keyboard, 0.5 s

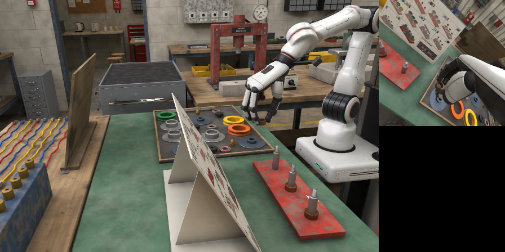R 245 365 963, 0 100 1, -97 1 -24, 21, tips 22 47 175, 33 90 177, 8 90 177, -15 60 79, -31 59 72. Base. Camera 501, -1 37 93, 100 3 0

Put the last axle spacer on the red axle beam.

> d11 r9 s89 e5 x15
